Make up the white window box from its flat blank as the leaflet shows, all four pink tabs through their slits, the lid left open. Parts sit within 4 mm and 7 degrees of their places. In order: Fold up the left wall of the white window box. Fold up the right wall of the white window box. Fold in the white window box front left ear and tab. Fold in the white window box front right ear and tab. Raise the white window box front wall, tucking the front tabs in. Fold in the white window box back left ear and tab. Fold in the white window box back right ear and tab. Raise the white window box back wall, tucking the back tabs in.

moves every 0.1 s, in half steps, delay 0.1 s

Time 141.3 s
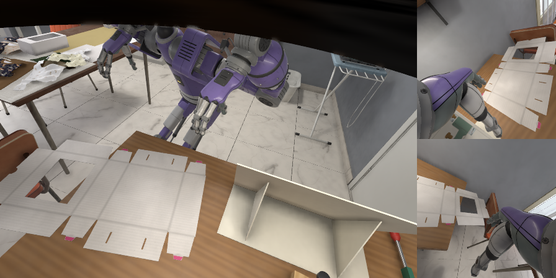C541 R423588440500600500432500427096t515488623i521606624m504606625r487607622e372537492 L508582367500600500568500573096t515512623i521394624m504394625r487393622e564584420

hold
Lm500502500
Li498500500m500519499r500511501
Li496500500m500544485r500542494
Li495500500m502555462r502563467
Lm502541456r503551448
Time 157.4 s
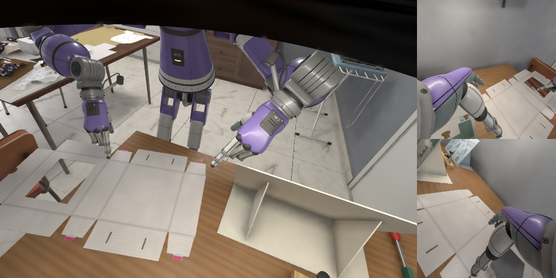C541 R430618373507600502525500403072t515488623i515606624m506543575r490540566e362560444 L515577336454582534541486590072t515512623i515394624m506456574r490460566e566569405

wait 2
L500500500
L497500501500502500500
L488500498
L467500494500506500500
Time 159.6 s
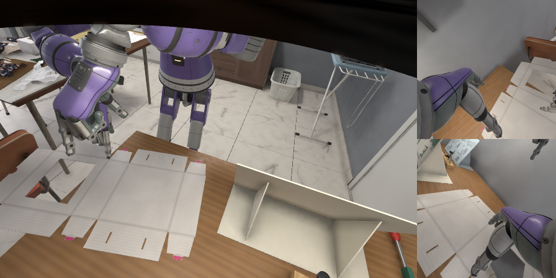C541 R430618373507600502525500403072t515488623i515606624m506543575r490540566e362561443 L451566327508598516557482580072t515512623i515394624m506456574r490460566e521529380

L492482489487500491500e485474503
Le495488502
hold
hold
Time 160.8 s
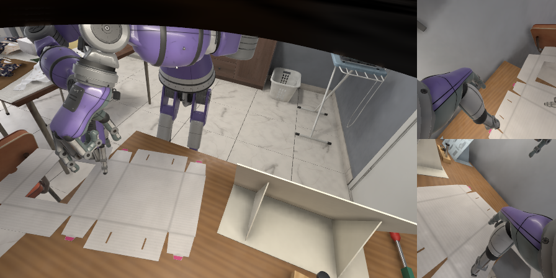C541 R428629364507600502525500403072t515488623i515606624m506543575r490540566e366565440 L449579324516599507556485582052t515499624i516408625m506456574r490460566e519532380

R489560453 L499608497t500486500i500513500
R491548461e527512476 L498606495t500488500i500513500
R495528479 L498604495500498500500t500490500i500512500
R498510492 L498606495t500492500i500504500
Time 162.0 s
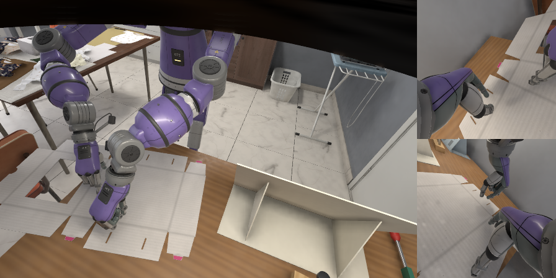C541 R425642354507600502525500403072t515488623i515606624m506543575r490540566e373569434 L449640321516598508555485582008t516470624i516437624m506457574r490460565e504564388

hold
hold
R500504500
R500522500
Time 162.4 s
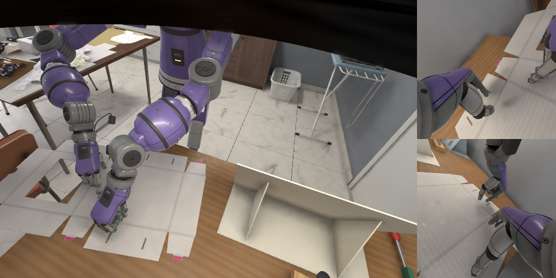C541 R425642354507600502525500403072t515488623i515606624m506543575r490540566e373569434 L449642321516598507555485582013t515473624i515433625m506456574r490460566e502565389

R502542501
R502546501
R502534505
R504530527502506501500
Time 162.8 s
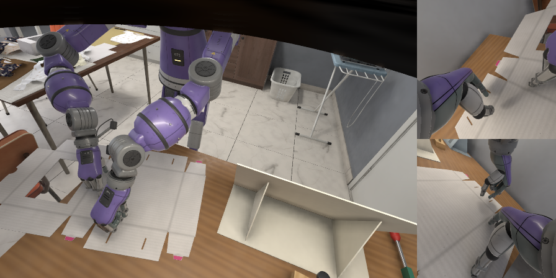C541 R426648354507600501525499403074t515486622i515605624m506543575r490540566e376572433 L449642321516598507555485582013t515473624i515433625m506456574r490460566e502565389

R508526549502510501500t500503501
R512522576503516499500t503502501i501500500
R512520592500518500500t506501501i501498501
R511518585500518500500t507500501
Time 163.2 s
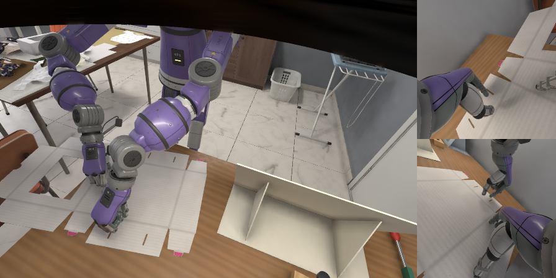C541 R427648360507600502520501402073t510489623i515609623m506543575r490540566e373575438 L449642321516598507555485582013t515473624i515433625m506456574r490460566e502565389

R511518569498516499500t509500501i500495502
R506518544t509499500
Rt510499500i499495502
R499518511i499495502
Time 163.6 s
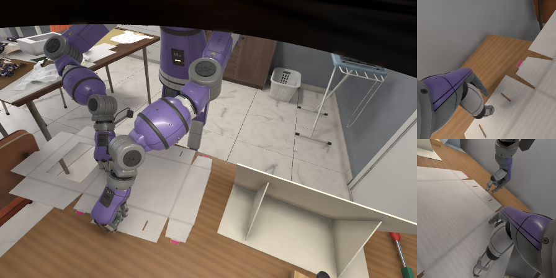C541 R430648373507600501511500401072t512488623i516608623m506543575r490540566e371579447 L449642321516598507555485582013t515473624i515433625m506456574r490460566e502565389

Rt509499501
Ri498495502
Rt509500500
Le498508504
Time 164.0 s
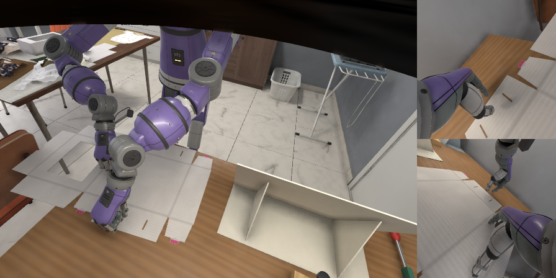C541 R430648373507600501511500401073t513488623i516607623m506543575r490540566e370579447 L449642321516598507555485582013t515473624i515433625m506456574r490460566e502565389

Rt510500501i498494502
R500518509500504500500t512500501 Le497518510
Rt511501501 Le497520510
Rt509501501 L499504497e493520510
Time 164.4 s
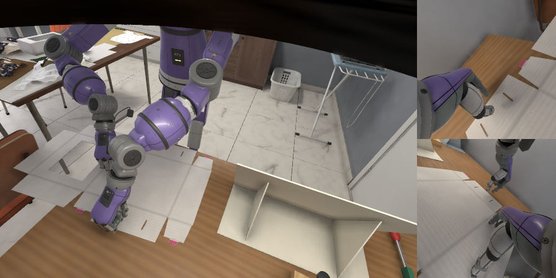C541 R430648373507600501511500401073t515487623i515606623m506543575r490540566e370579447 L449642321516599507555485582013t515473624i515433625m506456574r490460566e502566390

R500528509 L496508491500502500500e466502509
R500538509t508502501 L491514486500504500500e436486514
R499540511 L494518490
Rt509505502 L498526499e447490515
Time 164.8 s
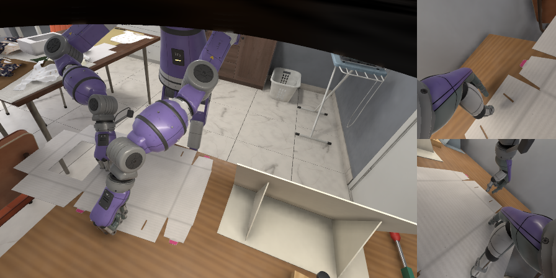C541 R430648373507600500511499401075t515485622i515605624m506543575r490540566e371579447 L448643320515599507556485582013t515473624i515433625m506456574r490460566e496567392

R498540512t509506502 L501518498e468494510
Rt509506502
Rt509507502 L499506497
Rt510508503i500496501 Li500498500
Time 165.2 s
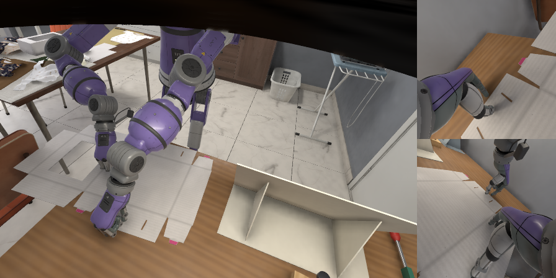C541 R430648373507600500511499401075t515484622i515605624m506543575r490540566e371579447 L448646320515599507556486581013t515473624i515434625m506456574r490460566e488565395

Rt510509503
R498534512i500496501
R498530512t510510503 Li500497501
R499528511
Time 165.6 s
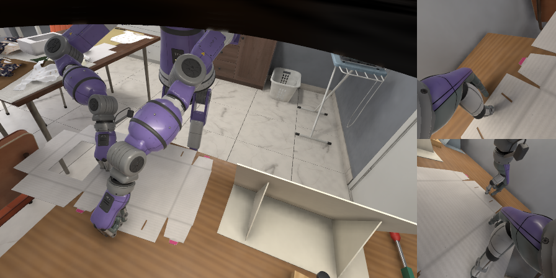C541 R430648373507600500511499401075t515485622i515606623m506543575r490540566e371579447 L448646320515599506556486581013t515473624i515434625m506456574r490460566e488566395

Li499496501
Rt510509503 Li499495501
Rt509509503
Ri499493502 Li499494501
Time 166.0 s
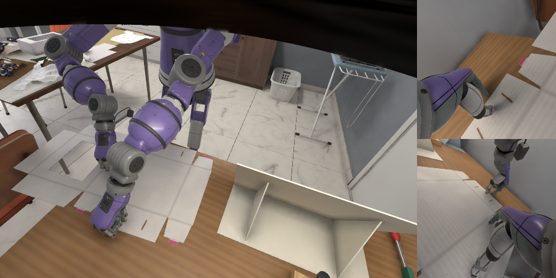C541 R430648373507600501511500401074t515487623i515607623m506543575r490540566e371579447 L448646320515599507556486581013t515473624i515435625m506456574r490460566e488566395

Rt509509503i500493502 L499504502e513506498
Ri500492502 L499504506501502498500i499493501e543522491
L499504515501504498500e566530487
Rt509510503 L502506517i499495501
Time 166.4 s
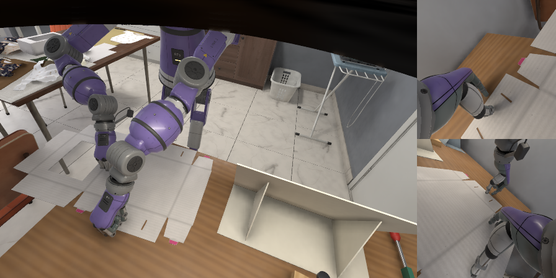C541 R430648373507600501511500401073t516487623i515607623m506543575r490540566e371579447 L448646321516598506557486581014t515473624i515432625m506456574r490460566e492567394

Ri499490503 L503506515i500497501
Rt508510503i499488503 L503506511
Ri499487504 Li501502500
Ri499485504 L502508505i501503500
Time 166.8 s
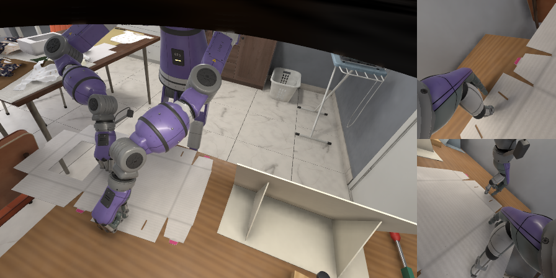C541 R430648373507600501511500401073t516487623i515607623m506543575r490540566e371579447 L448645323516599506558486581017t515473624i514427626m506456574r490460566e501571392

Rt508511503i500485504 L500506504i501505500
L503502504i501505500
L504498502i501505499
Rt508512503 L504490502i500504499
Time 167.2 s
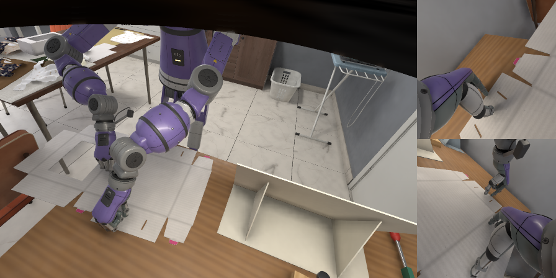C541 R430648373507600500511499401073t516486622i515605624m506543575r490540566e371579447 L448645323516598506558486580015t515473624i515430626m506456574r490460566e502571392

Rt508513504 L501482503i500505499
L502478505i501506499
L502472508503500499500i501507498
Rt507514504 L502468510506500497500i501508498
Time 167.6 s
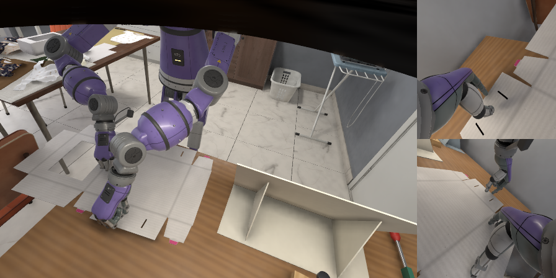C541 R430648373507600500511499401073t516486622i515605624m506543575r490540566e371579447 L448641324516598506558485580016t515474624i515429626m506456574r490460566e505571391

L501466514511500492500i501509498
L503466520514498491500i501510498
L504466527514498491500
Rt507514504i499486503 L507468533515498490500i502511498
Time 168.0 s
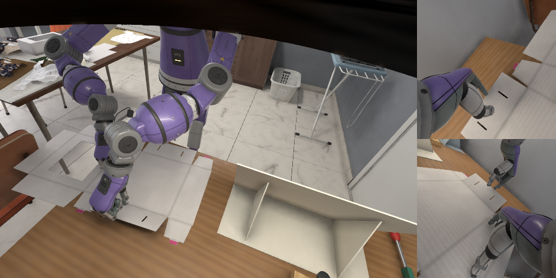C541 R430648373507600500511499401073t516487623i516605624m506543575r490540566e371579447 L449633327520597512556478580016t515474624i514429626m506456574r490460566e508568389

Rt507515504 L510472541515500490500i502511498
L512482550513500493500i502511498
L516490556510500494500i502510498
L517500557
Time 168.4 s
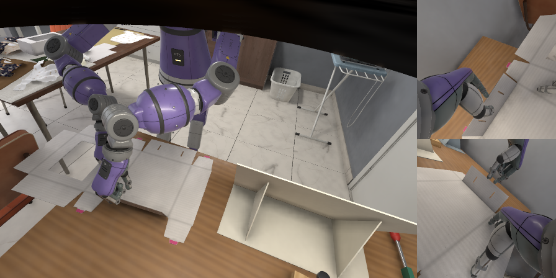C541 R430648373507600500511499401073t515487623i515605624m506543575r490540566e371579447 L451627335525595518555471578011t515474624i516439624m506457574r490460566e512566388

Rt507515504 L517506557i500499501e546512504
L517512554i499495502e543512505
L514520550502500501500i499492502
Rt508516504 L512532550497500505500i499493501
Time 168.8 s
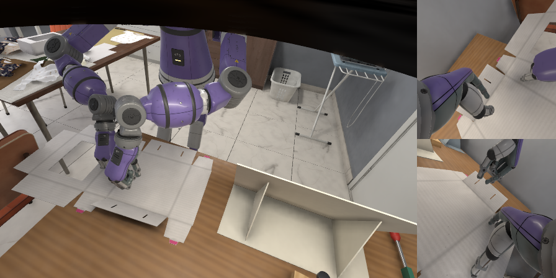C541 R430648373507600500511499401073t515487623i515605624m506543575r490540566e371579447 L454627346526594520554469578010t515473624i516440624m506456574r490460566e522569388

L512540545492500507500
L512548538489502508500
L509550530491502509500
L507550522493502505500
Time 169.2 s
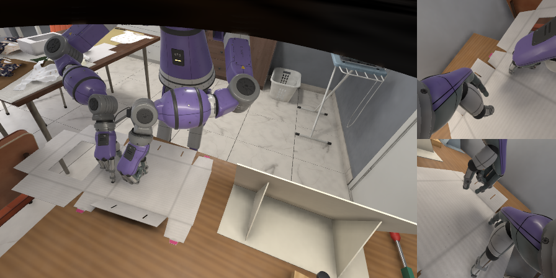C541 R430648373507600500511500401072t515487623i515605624m506543575r490540566e371579447 L456636356521597514556476579013t515473624i516433625m506456574r490460566e530575392

Rt507516504 L504544514496500503500
L502534505500500500500
Rt507517504 L500522500503500499500
Ri500486504 L498512499
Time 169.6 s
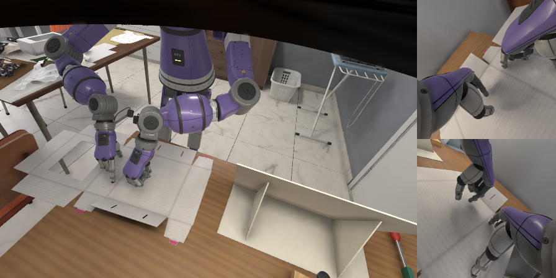C541 R430648373507600500511500401072t515487623i515605624m506543575r490540566e371579447 L457644358520597512557479580013t515473624i516433625m506456574r490460566e533580396

L498506499503500499500
hold
Ri500486503 L501498498500500500500
L501496498496500503500
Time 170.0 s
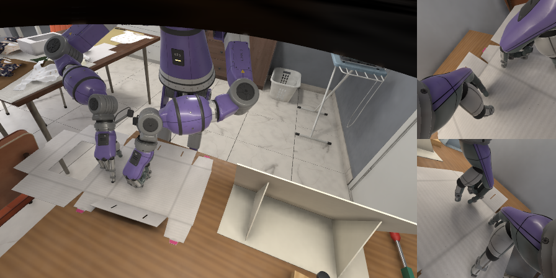C541 R430648373507600500511500401072t515487623i515605624m506543575r490540566e371579447 L457645358520597513557478579013t515473624i516433625m506456574r490460566e532580396

Ri500487503 L500486496494500503500
L498470490492500507500
L497450480492500507500e516478488
Rt507517504i500486503 L495442468
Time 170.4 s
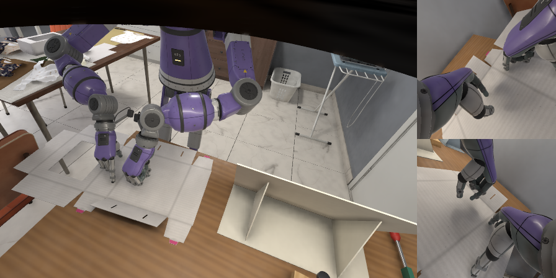C541 R430648373507600500511500401072t515487623i515605624m506543575r490540566e371579447 L457641358518598509557482580013t515473624i516433625m506456574r490460566e534580396

L493436471
L498440499499502502500
Rt507518504 L506452531498502504500
L515474553496500507500
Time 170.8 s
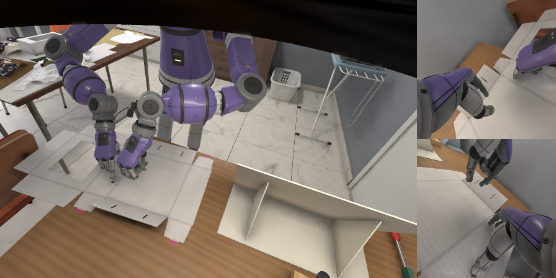C541 R430648373507600500511499401072t515487623i515605624m506543575r490540566e371579447 L456627355515599506558486580014t515473624i516433625m506456574r490460566e535574393

L518496568495500513500
L521514579493502517500
L523522585493502517500e562524544
L524526592492500519500e561526551
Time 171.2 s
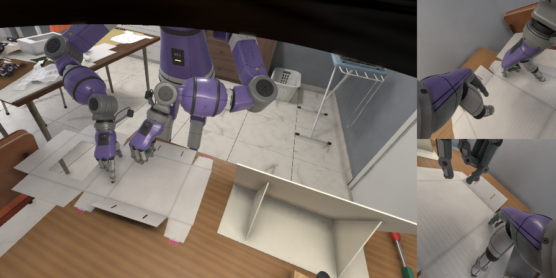C541 R430648373507600500511500401072t515487623i515605624m506543575r490540566e371579447 L460626369506600501560496580014t515473624i516433625m506456574r490460566e546577398

L525528597491500520500e563528561
L525530597491500520500e561530569
L525528597491500520500e556528573
L523528594491500520500e551524575
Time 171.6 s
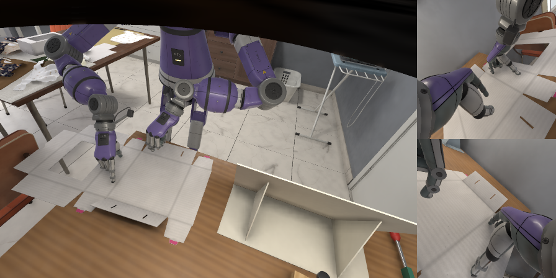C541 R430648373507600500511500401072t515487623i515605624m506543575r490540566e371579447 L465631389491599494559510580014t515473624i516433625m506456574r490460566e558583410

L522532586492500519500e547520574
L521540577493500517500e538518570
L516548556495500513500e525516559
Rt507517504 L508558532e510516541
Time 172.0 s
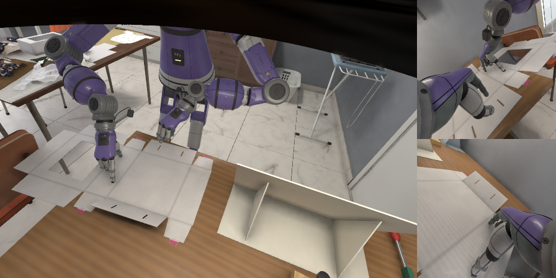C541 R430648373507600500511500401072t515487623i515605624m506543575r490540566e371579447 L469638406479597489557521579014t515473624i516433625m506456574r490460566e568587425

Rt507516504 L503552511498500504500e499512522
L501532503
Rt507515504
Lt500502501
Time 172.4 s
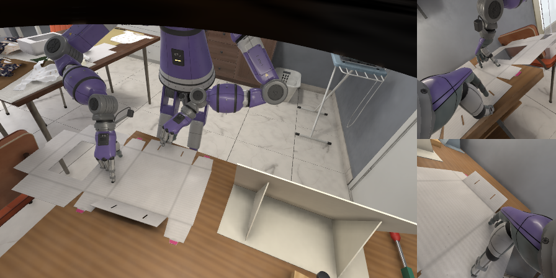C541 R430648373507600500510500401072t515487623i515605624m506543575r490540566e370579447 L469646409476596488556524579012t515472624i516433625m506456574r490460566e569589430

Rt507514504
Lt500503501
Ri501487503 L499478497t500504501
L499444497
L496420486501500498500t500502500
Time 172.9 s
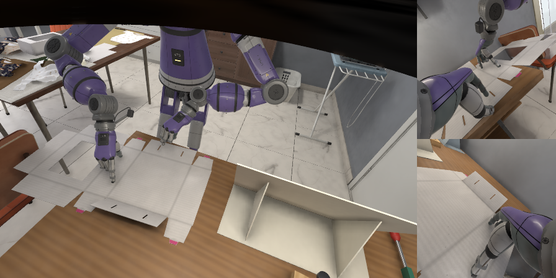C541 R430648373507600500510499401072t515487623i515605624m506543575r490540566e370579447 L469643409476596488556524579014t515474625i516433625m506456574r490460566e569589430

L493418476502500496500t500499500
L489440453504500493500e484482449
L482466432506500489500e472482438
L475486410508502486500e461480432
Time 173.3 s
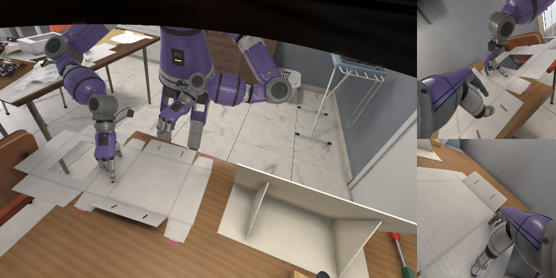C541 R430648373507600500510499401072t515487623i516605624m506543575r490540566e370579448 L468629403479597490557520580014t515474625i516433625m506456574r490460566e569586424

Rt506513503i500487503 L473496402508502486500e456482434
L471498392508500484500e448478432
L471502392510500485500e446478435
Rt506514504 L470498387510500485500
